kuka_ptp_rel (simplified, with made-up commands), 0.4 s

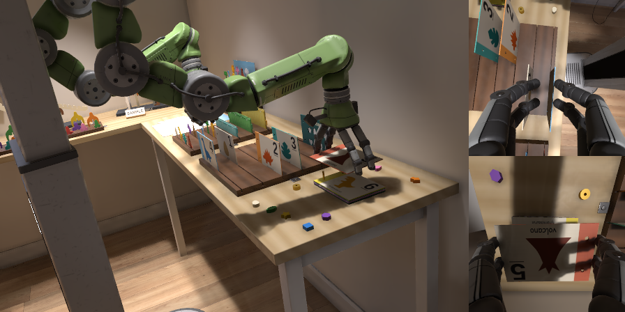R joints 15 -10 58 53 137 125 38, 500 -303 59, 2 1 -100, 10 99 1, 126, tips 19 -80 143, 18 80 143, -18 80 143, -18 -80 143. L joints -3 -49 78 84 85 -148 68, 347 88 148, -6 -38 -92, -100 8 3, 22, tips 18 19 146, 18 -19 146, -18 -19 147, -18 19 146. Torso joints 731. Base. Camera -173 -1024 454, 44 83 -34, 85 -51 -16

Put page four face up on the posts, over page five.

R: PTP_REL {A1 0.04, A2 3.16, A3 -5.81, A4 -1.99, A5 2.91, A6 -5.69, A7 5.38}
L: PTP_REL {A1 1.29, A2 1.53, A3 -13.02, A4 6.27, A5 -12.18, A6 12.75, A7 -16.11}
L: GRIP(21.4)
